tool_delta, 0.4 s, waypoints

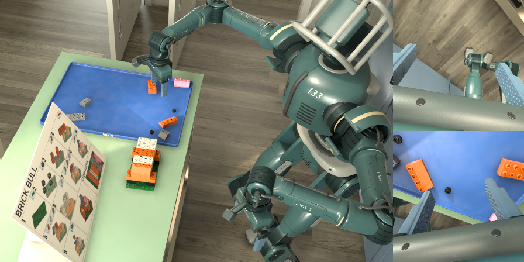R -49 1211 1323, 0 100 1, -51 -1 86, 71. L 222 1115 679, 0 100 0, -36 0 93, 110. Base. Camera 1335, 6 74 68, 100 -8 0

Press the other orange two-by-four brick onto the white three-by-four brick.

R500500500500500500500 L500500500500500500500 B499522455
